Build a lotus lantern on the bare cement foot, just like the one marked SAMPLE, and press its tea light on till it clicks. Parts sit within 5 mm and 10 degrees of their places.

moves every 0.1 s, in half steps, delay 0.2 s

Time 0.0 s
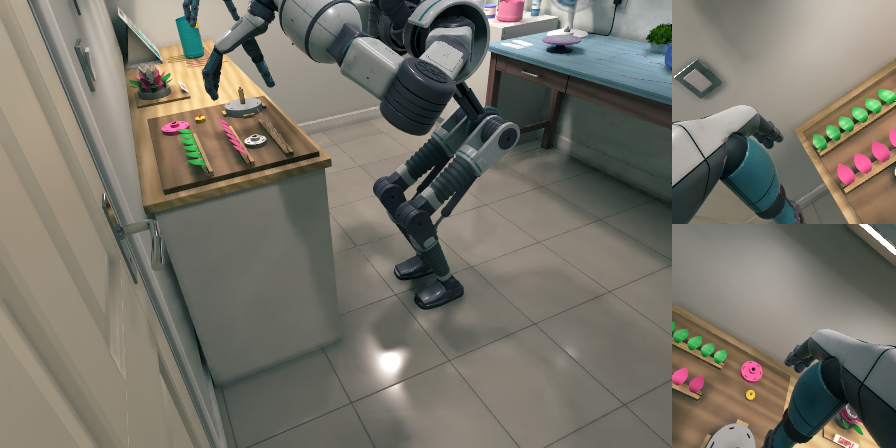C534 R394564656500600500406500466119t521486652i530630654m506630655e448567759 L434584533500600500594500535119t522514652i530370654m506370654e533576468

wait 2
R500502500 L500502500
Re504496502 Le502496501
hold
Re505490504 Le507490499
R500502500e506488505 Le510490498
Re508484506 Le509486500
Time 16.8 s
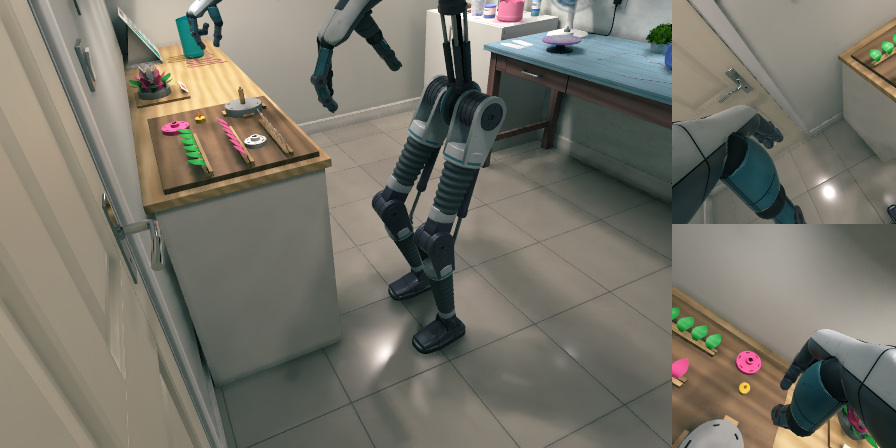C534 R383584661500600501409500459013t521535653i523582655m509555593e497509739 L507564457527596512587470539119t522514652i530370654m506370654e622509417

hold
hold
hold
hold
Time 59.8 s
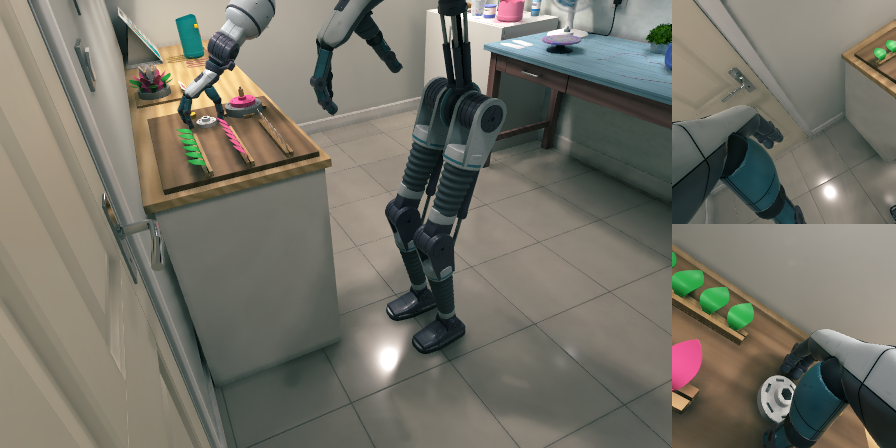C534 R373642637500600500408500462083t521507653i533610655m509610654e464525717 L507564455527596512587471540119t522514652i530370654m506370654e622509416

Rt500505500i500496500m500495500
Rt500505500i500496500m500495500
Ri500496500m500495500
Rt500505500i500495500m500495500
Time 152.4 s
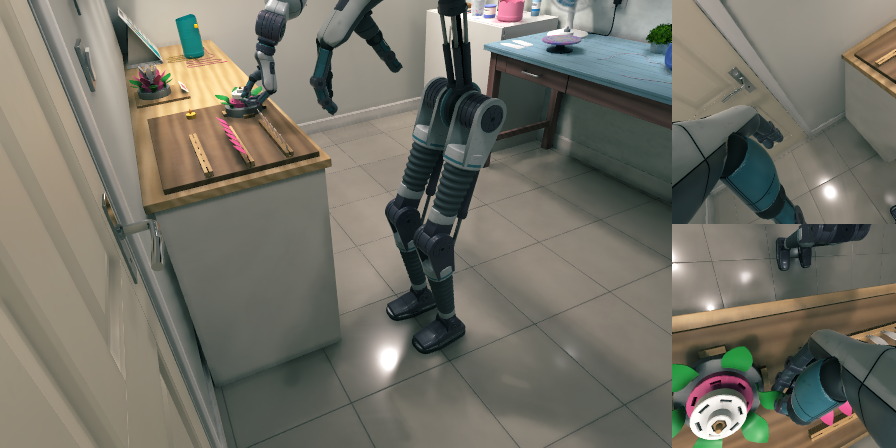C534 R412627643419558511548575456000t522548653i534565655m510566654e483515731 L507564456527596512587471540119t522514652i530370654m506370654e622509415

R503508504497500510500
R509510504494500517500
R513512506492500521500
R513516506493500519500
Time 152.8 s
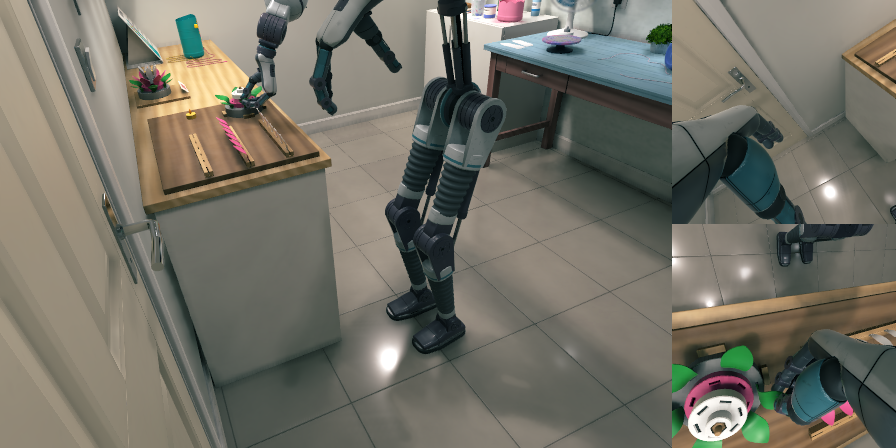C534 R412628644416553510544577454000t522548653i534565655m510566654e484515731 L506564455527596512587471540119t522514652i530370654m506370654e622509415

R511516505493498514500
R507514504495498511500
R502508501
hold
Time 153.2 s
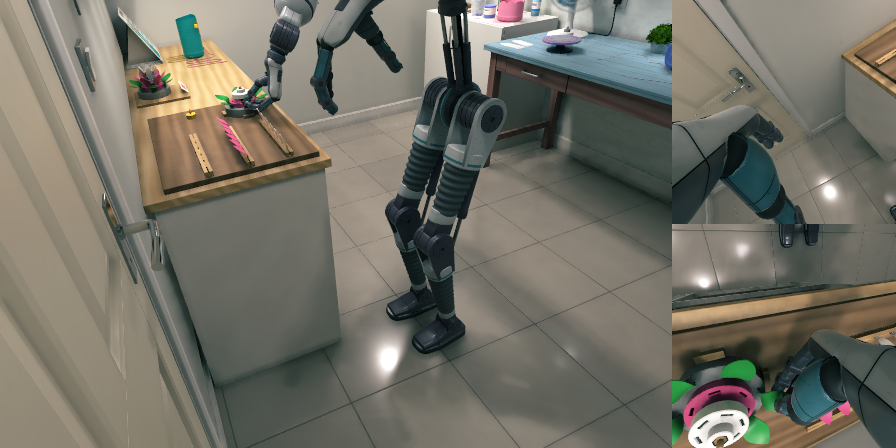C534 R414631644411544507535579451000t522548653i534564654m510567655e486516733 L507564456527596512587471540119t522514652i530370654m506370654e622509416

hold
Rt501505499i499498500
Rt500502500i500499500m500499500
Rt500499500i500500499m500501500
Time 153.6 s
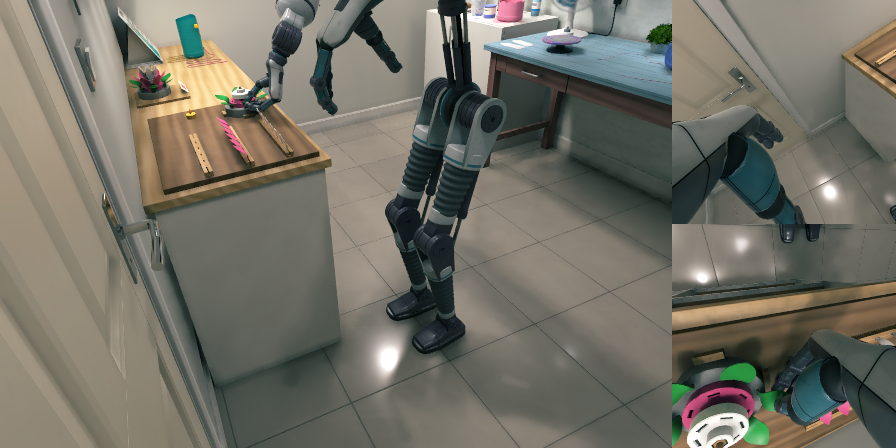C534 R414631644410543507535580450000t522548653i534565655m510567655e486516732 L507564455527596512587471540119t522514652i530370654m506370654e622509415

hold
Ri500501500m500501500
Rt500499500i500502500m500502500
Rt500497500i500504500m500503500
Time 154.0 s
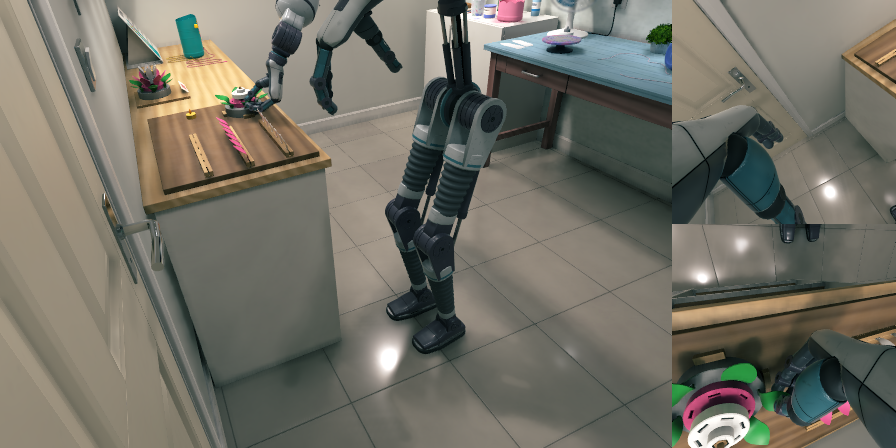C534 R414631644410543507535580450000t521546653i535566654m510568655e486516733 L507564456527596512587471540119t522514652i530370654m506370654e622509416

Rt500493500i500508500m500507500
Ri500509500m500507500
Ri499506500
Rt500499500
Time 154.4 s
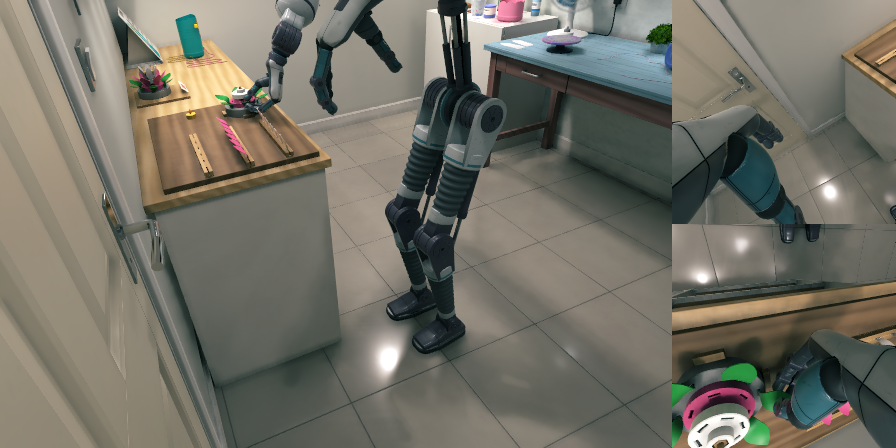C534 R414631644410543507535580450013t521541653i534573654m510574655e486516733 L507564456527596512587471540119t522514652i530370654m506370654e622509415

hold
hold
Rm499500500
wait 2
R506496501498498495500
R513488502497494487500
R519476503494490479500
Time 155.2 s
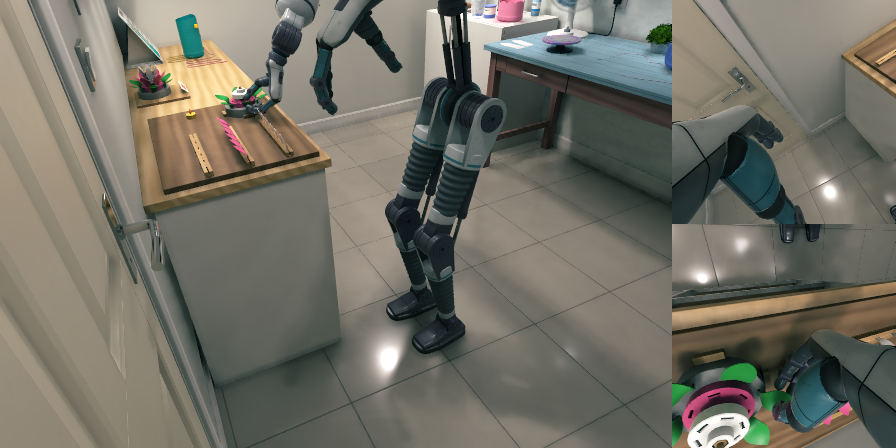C534 R414631644410544507535580451016t521540653i533576654m509576655e487516733 L507564455527596512587471540119t522514652i530370654m506370654e622509416

R524464501493488474500e549486522 Le501500498
R521442497492492476500
R516422495492498480500
R499412484495512488500
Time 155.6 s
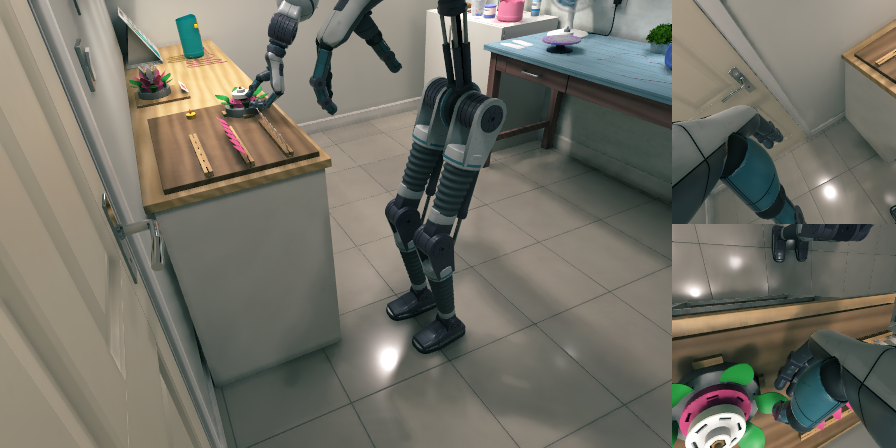C534 R419626644418557499550571450016t521540653i533576654m509576655e497514737 L507564456527596512587471540119t522514652i530370654m506370654e622509416

R485420471500530496500
R474444458503548499500
R467468450504558502500
R462486446504562502500
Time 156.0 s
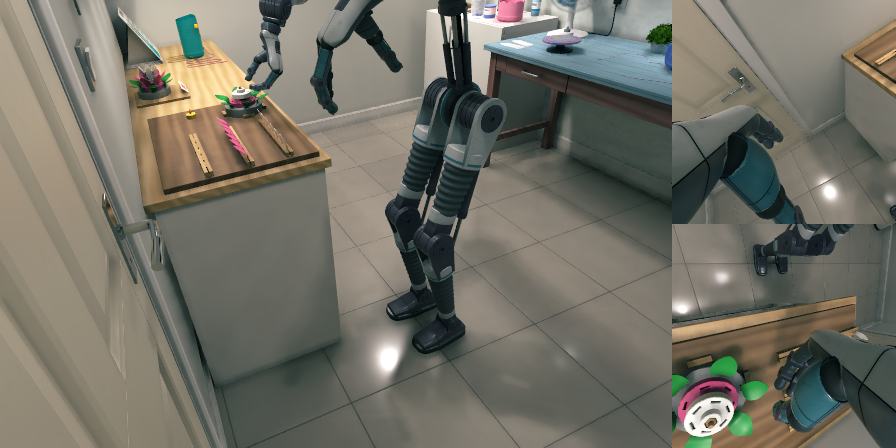C534 R419610641422562508547566442016t521540653i533576654m509576655e495513737 L507564456527596512587471540119t522514652i530370654m506370654e622509415

R460494445504564502500
R461498448504566502500
R463500448504566502500e375498405
R461498448503564499500e386494402
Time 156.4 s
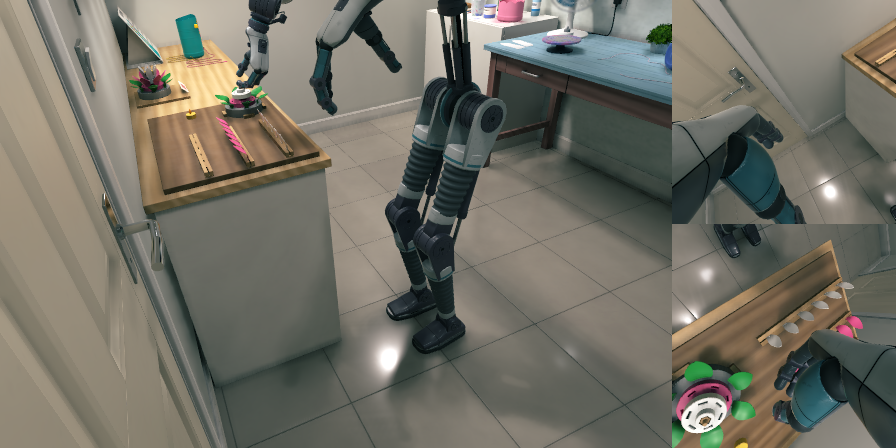C534 R412607632433562542518568429016t521540653i533576654m509576655e469514723 L506564455527596512587471540119t522514652i530370654m506370654e622509415

R459498447503564499500
R458500448503564499500
R458502450504564497500
R458500453504564497500e432504407
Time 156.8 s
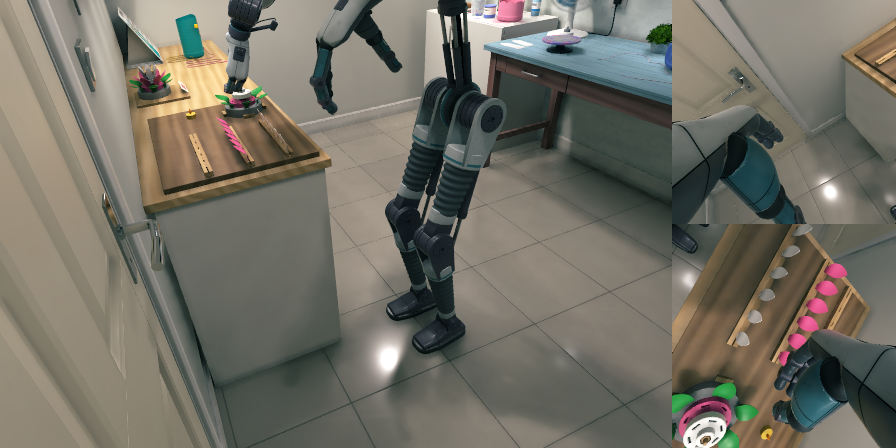C534 R405607622460560569484570430016t521540653i533576654m509576655e448514702 L507564455527596512587471540119t522514652i530370654m506370654e622509415

R458500453503564499500e441502411
R458498455501564498500e449506417
R457502457501564498500e458512422
R459516462501560498500e465518427
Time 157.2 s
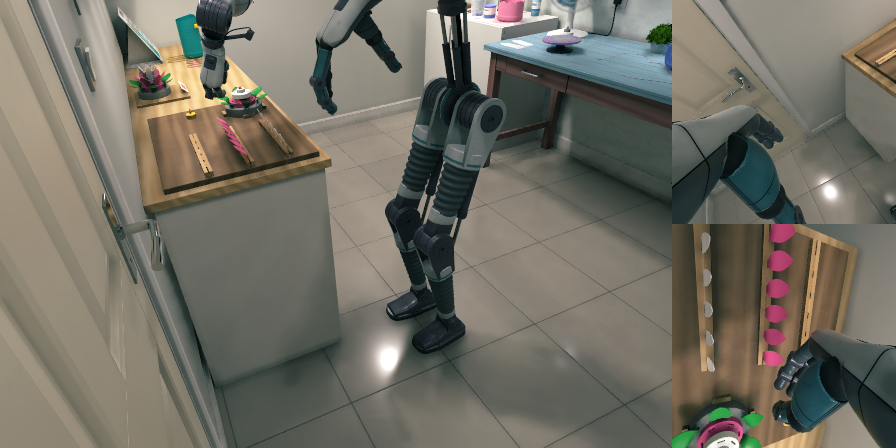C534 R397607613497559581456572446016t521540653i533576654m509576655e435515684 L506564455527596512587471540119t522514652i530370654m506370654e622509415

R462534464501554498500
R476568477501540498500
R483586485500522500500
R492586494499510502500e494538471
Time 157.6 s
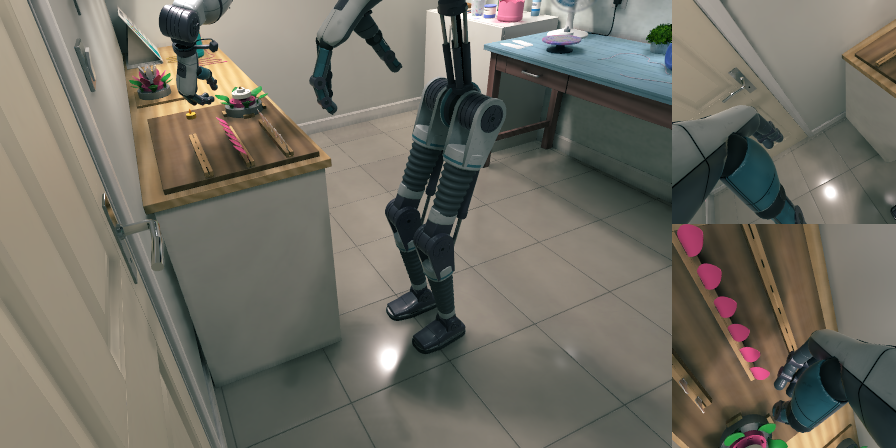C534 R391612605532557575439574470016t521540653i533576654m509576655e429521669 L507564455527596512587470540119t522514652i530370654m506370654e622509415

R498568499
R500536500
R502516501
hold
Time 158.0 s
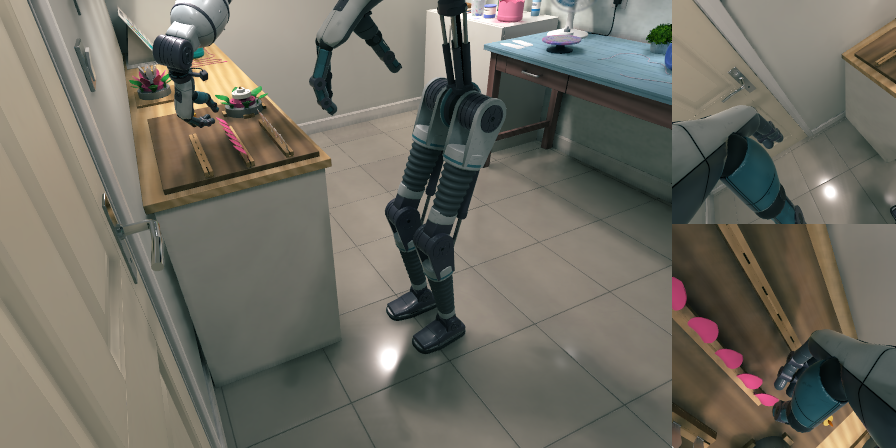C534 R389627603538557573437573475016t521540653i533576654m509576655e428527664 L506564455527596512587471540119t522514652i530370654m506370654e622509416

hold
R502504505
R504508511
R507512517
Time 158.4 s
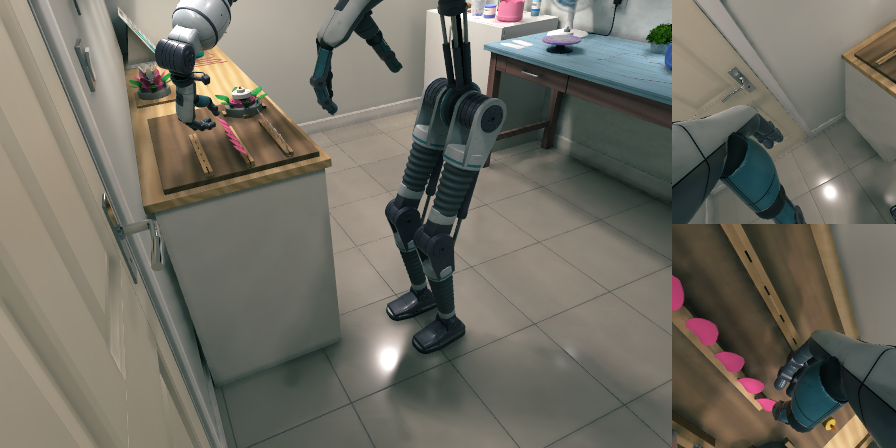C534 R390628603537558573437573474016t521540653i533576654m509576655e428527665 L507564456527596512587471540119t522514652i530370654m506370654e622509416

R512516521
R513518524
R512518521
R506512514
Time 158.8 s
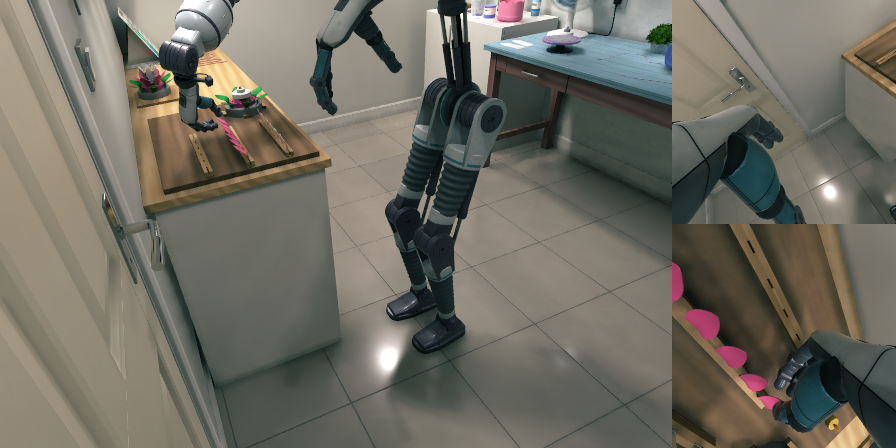C534 R391631607537558573437573474016t521540653i533576654m509576655e429528668 L507564455527596512587471540119t522514652i530370654m506370654e622509416

R505508509
hold
hold
Rt500501500i500499500m500498499
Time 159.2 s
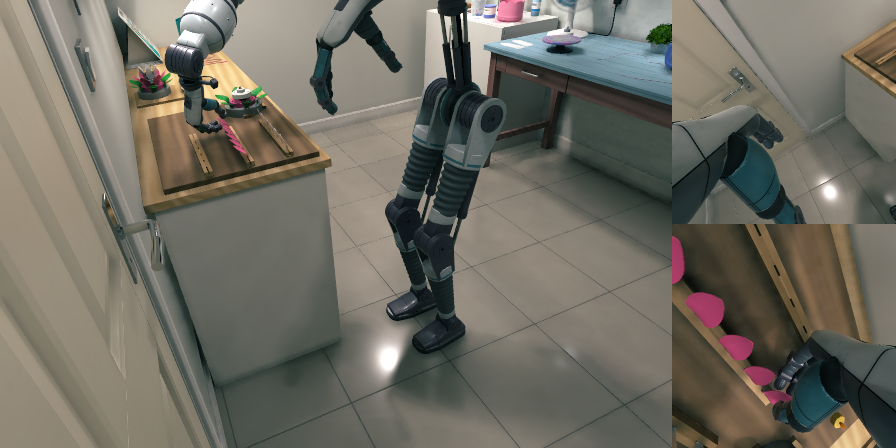C534 R393633610537558573437573474016t521540653i533576654m509576655e430529670 L507564456527596512587471540119t522514652i530370654m506370654e622509416

Rt500505500i500496500m500494499
Rm500495500
Rt500504500i500496500m500496500
Rt500504500i500496500m500496500
Rt500504500i500496500m500495500
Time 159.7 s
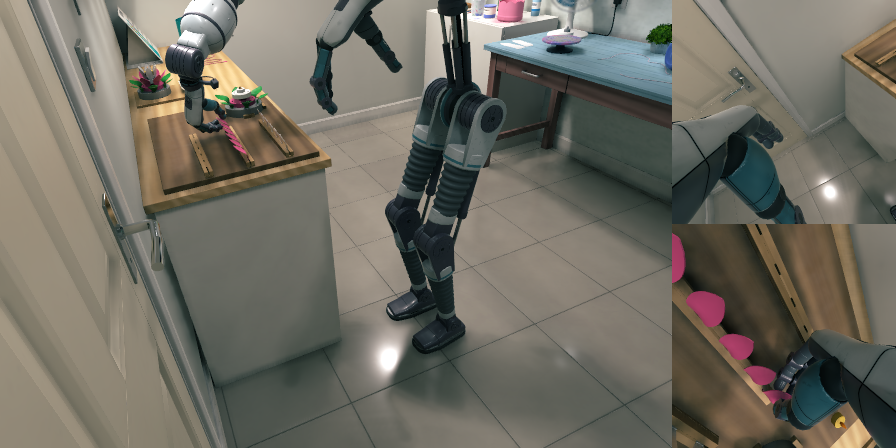C534 R393633610537558573437573474008t521544653i533572654m509571654e430529670 L507564456527596512587471540119t522514652i530370654m506370654e622509416

Rt500504500i500495500
Rt500504500i500495500m500496500
Rt500502499i500500499m500500499
Rt501505498i499499499m500499499
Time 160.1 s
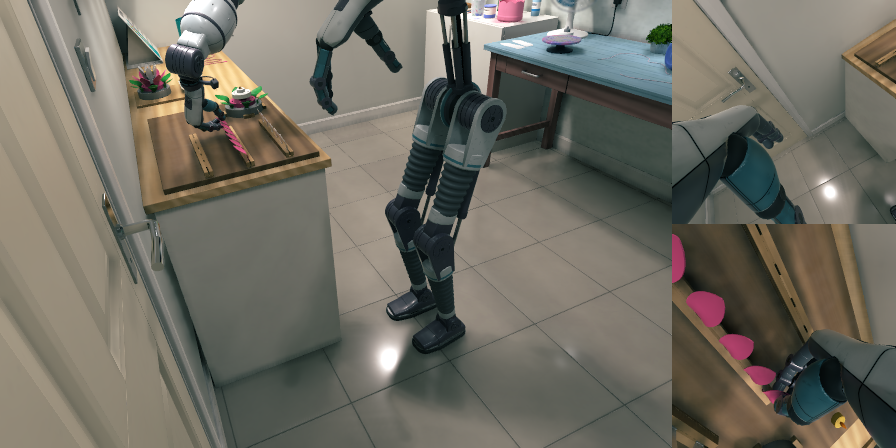C534 R393633610537558573437573474000t521547653i534568655m509567655e430529670 L507564455527596512587471540119t522514652i530370654m506370654e622509416

Rt501506498
Ri499497499m500498499
hold
Rm500497499
R500498500
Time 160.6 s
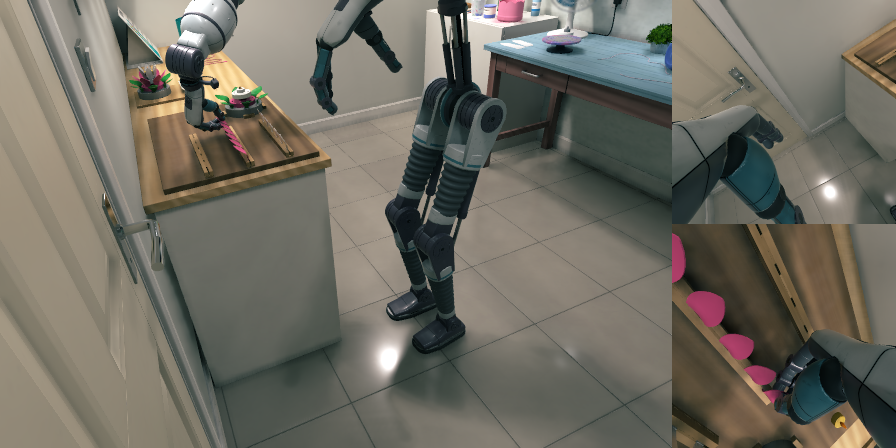C534 R393633610537558573437573474000t522549653i533567654m509566654e430529670 L507564456527596512587471540119t522514652i530370654m506370654e622509415

R500494500m500498499
R498488499
R498482499
R500470500
R500458500501498498500e500476509
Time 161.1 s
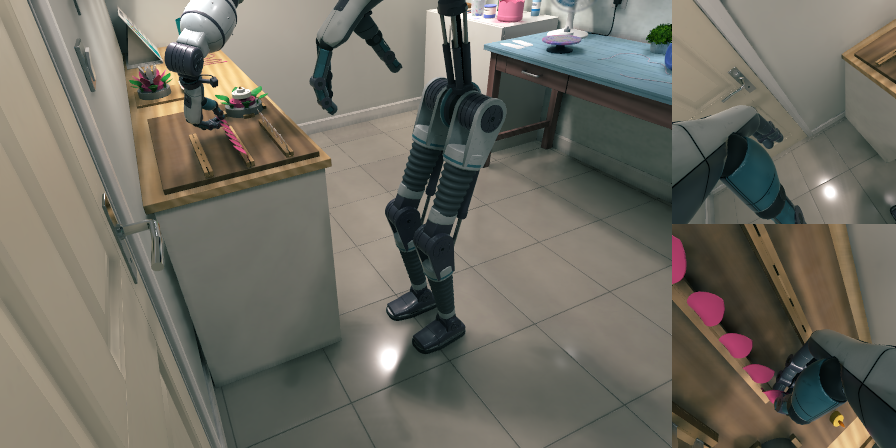C534 R393631610537558573437573474000t522549653i533567654m509566654e430528671 L507564455527596512587471540119t522514652i530370654m506370654e622509416

R500440500e499468511
R500430500e502466514
R500436500e504472515
R500452500e502480510
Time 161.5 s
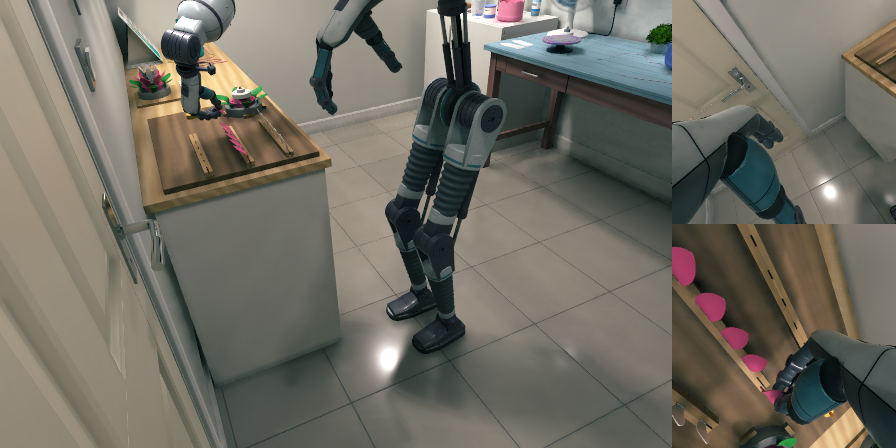C534 R393620610536558573437573473000t522549653i533567654m509566654e431522673 L507564455527596512587471540119t522514652i530370654m506370654e622509415

R500476500
hold
R498498499500502500500
hold
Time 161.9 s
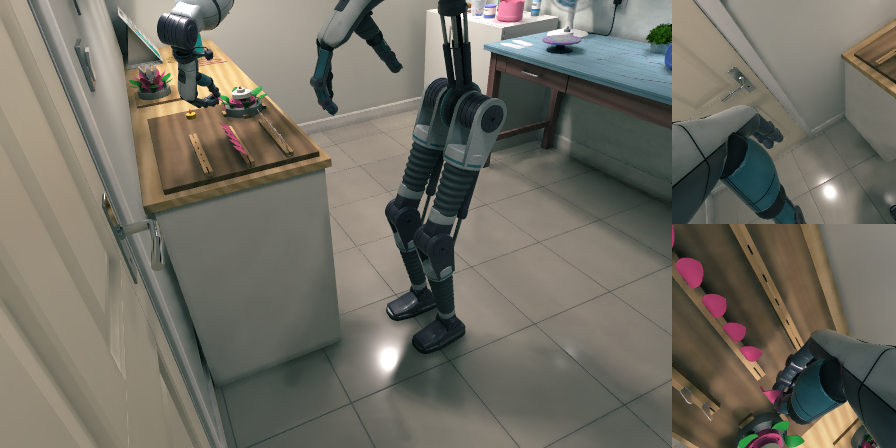C534 R393613610537558573438573473000t522549653i533567654m509566654e431520675 L507564456527596512587471540119t522514652i530370654m506370654e622509415

hold
R501490507500508500500
R504482515498520499500
R506474529497538501500
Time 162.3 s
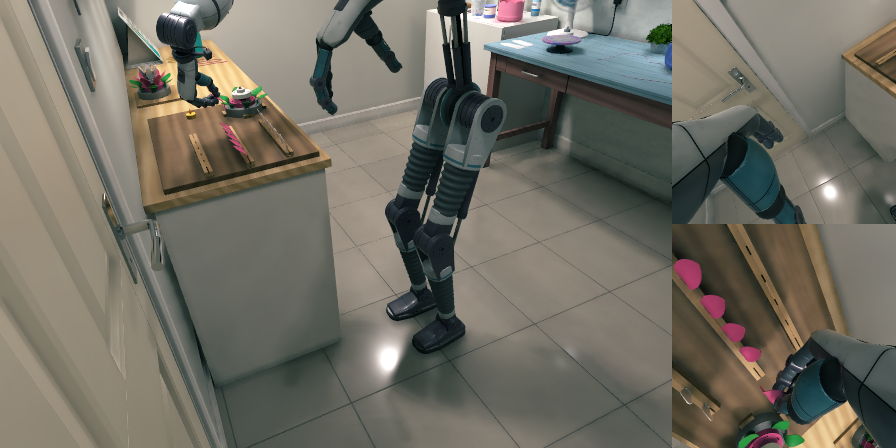C534 R393613610538558572437573475000t522549653i533567654m509566654e431520675 L507564455527596512587471540119t522514652i530370654m506370654e622509416

R510474543497552501500
R513478551497560501500e525492548
R515486552497564501500e528492552
R517492553497566501500e532496553
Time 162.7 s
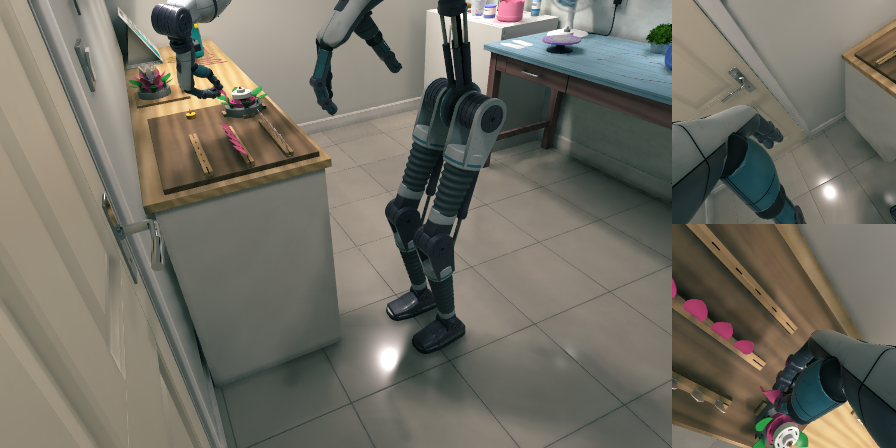C534 R396608617559560554431572496000t522549653i533567654m509566654e435518683 L507564455527596512587471540119t522514652i530370654m506370654e622509416

R517498553499566502500e536500558
R516496554499566502500e542498561
R519500556499564502500e545498562
R521500557499564502500e551496565
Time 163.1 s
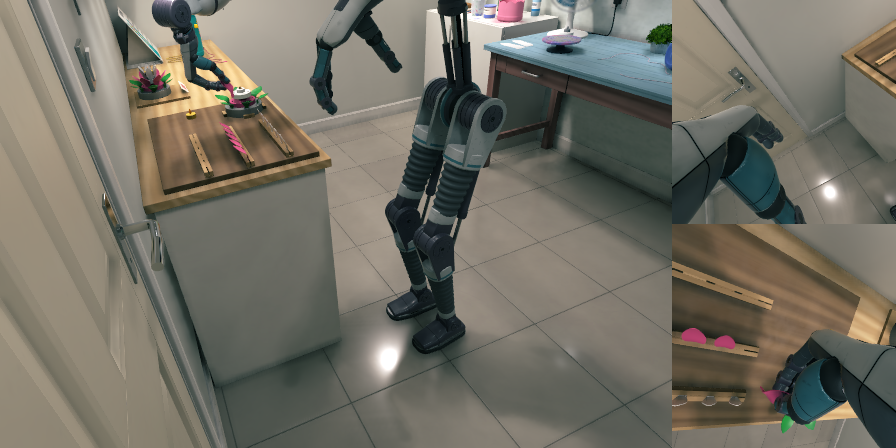C534 R400607626576561520436571527000t522549653i533567654m509566654e443518695 L507564455527596512587471540119t522514652i530370654m506370654e622509416

R522500555498564504500
R521498553498566504500
R523500553501566503500
R525502554501566503500t500505498i500498499
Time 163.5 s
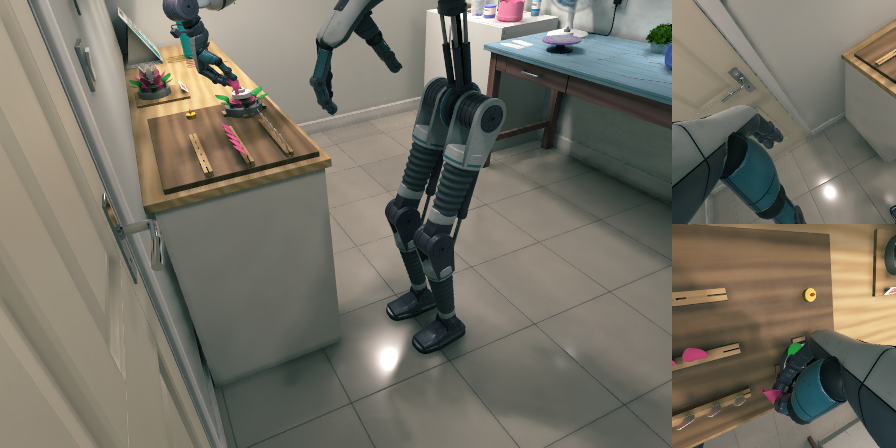C534 R404607636576563483453570553000t522549653i533567654m509566654e454517709 L507564456527596512587471540119t522514652i530370654m506370654e622509416

R525500553501564503500
R527498553501564503500
R528500552501564503500
R528498552501566503500
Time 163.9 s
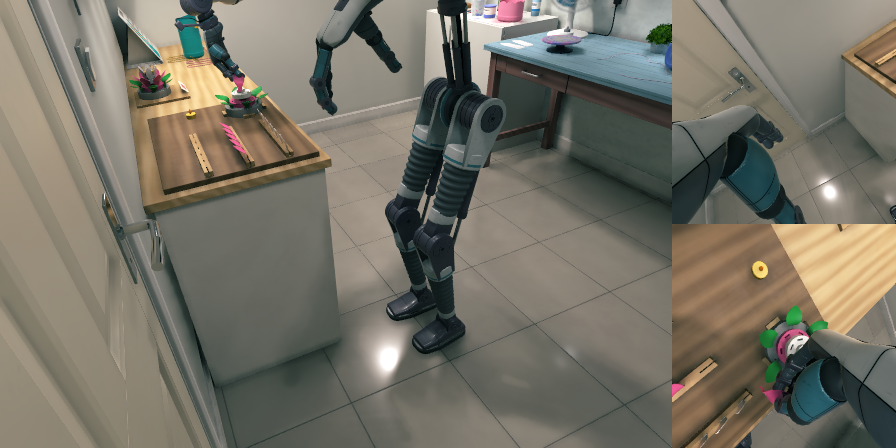C534 R409607646558565451481569570000t521549653i534567654m509566654e468515722 L507564456527596512587471540119t522514652i530370654m506370654e622509416

R529498550502566501500
R529500550502564501500
R531500546502564501500
R531500546502564501500e583488541
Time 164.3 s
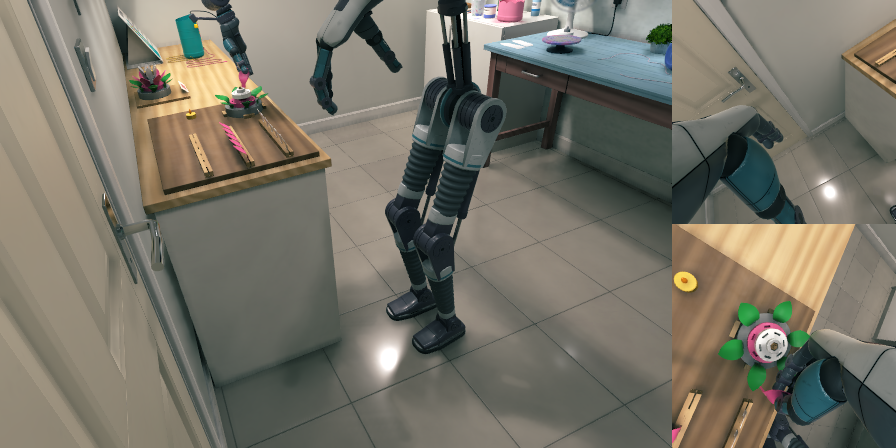C534 R414607655529567431514568572000t521549653i534567654m509566654e485512732 L507564456527596512587471540119t522514652i530370654m506370654e622509416

R531500546502566501500e585486535
R530500544502566501500e582490529
R532508544505564498500
R524518536503556499500
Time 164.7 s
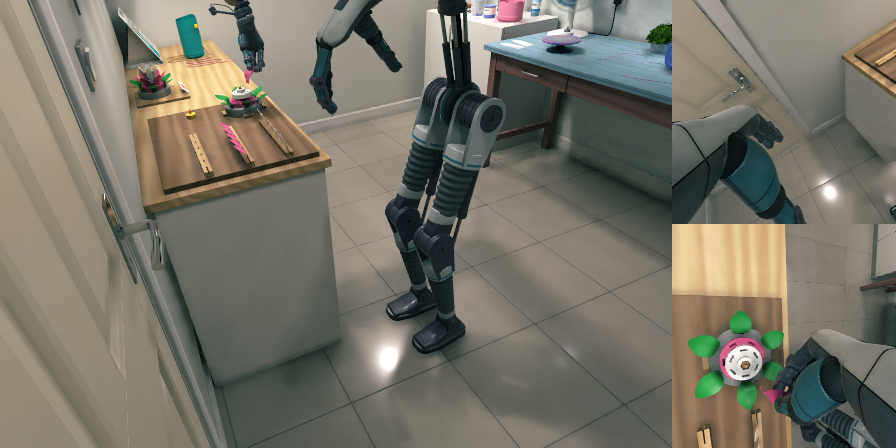C534 R419607665494568427545567559000t521549653i534567654m509566654e502509740 L507564456527596512587471540119t522514652i530370654m506370654e622509415

R521530530502548501500
R516544521501534498500
R509538513501518498500
R502522505
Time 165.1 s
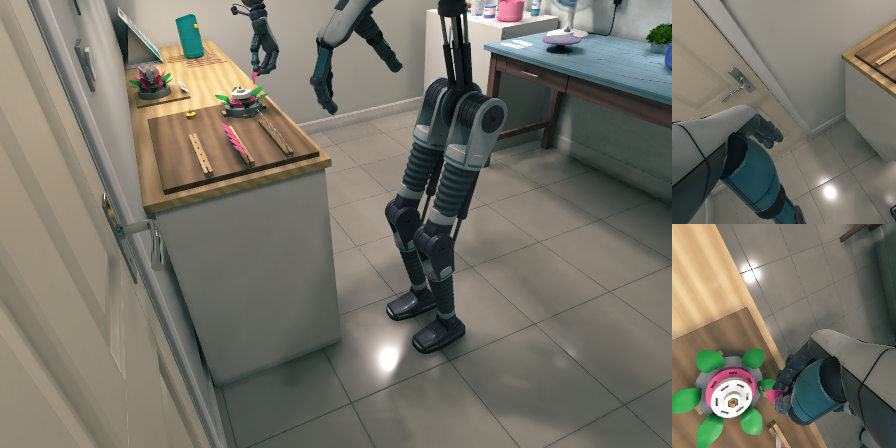C534 R422613671469569435563566541000t521549653i534567654m509566654e511506742 L507564456527596512587471540119t522514652i530370654m506370654e622510415

R501510503500502500500
R500502500
hold
R499500497
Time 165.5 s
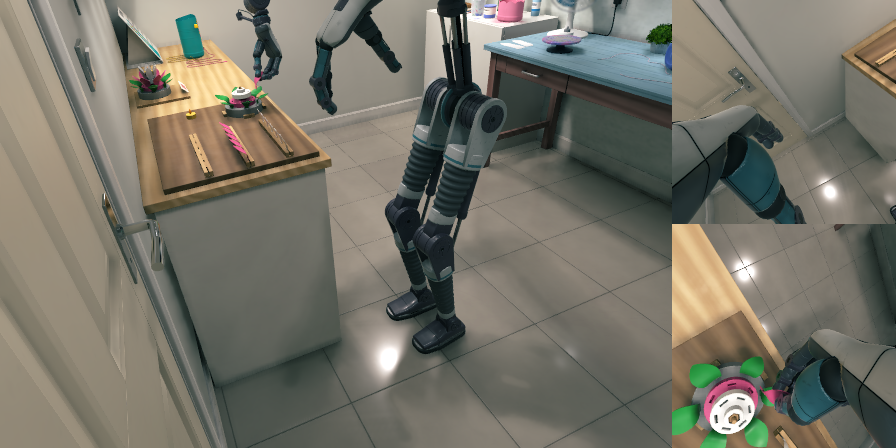C534 R422616672467569436565566538000t521549653i534567654m509566654e511506742 L506564455527596512587471540119t522514652i530370654m506370654e622510415

R491504491503504499500
R480508486504506500500
R478512487504504500500
R480514490
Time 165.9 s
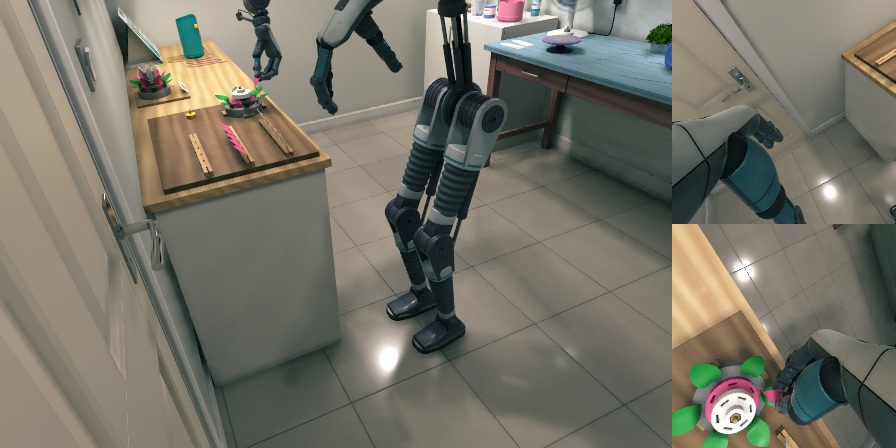C534 R421617671466570438565565538000t521549653i534567654m509566654e508507741 L507564456527596512587471540119t522514652i530370654m506370654e622510415

R488516497
R496518500
R501514503
R502510501
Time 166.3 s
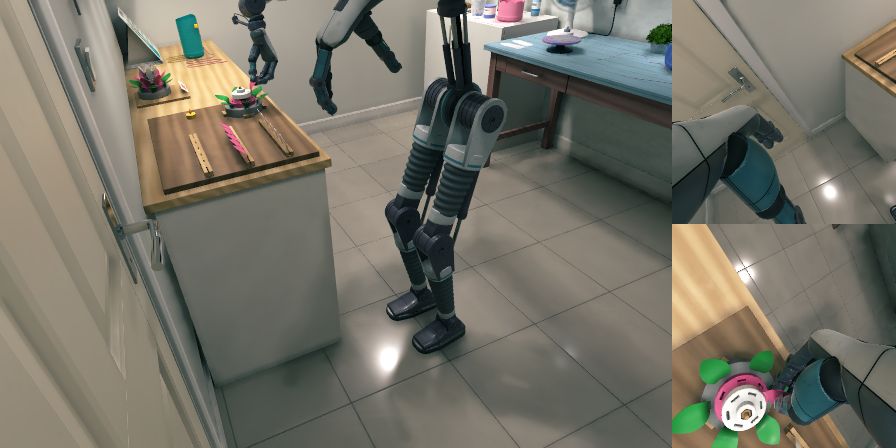C534 R418620670466571439566565538000t521549653i534567654m509566654e504508740 L506564455527596512587471540119t522514652i530370654m506370654e622510415

R502508496
R501508494
R501506494
R502506496
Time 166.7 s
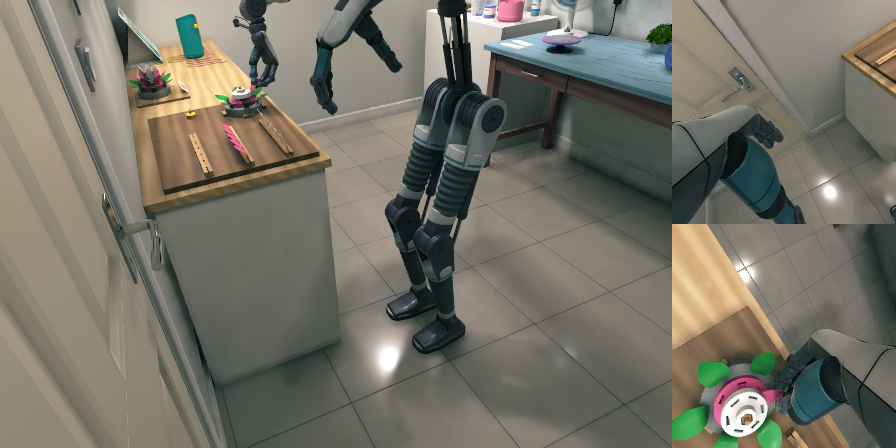C534 R418622669466571439566565538000t521549653i534567654m509566654e503508740 L507564456527596512587471540119t522514652i530370654m506370654e622510415

R501506503495500497500
R496508509487500496500
R494510513483500494500
R494512513485500495500
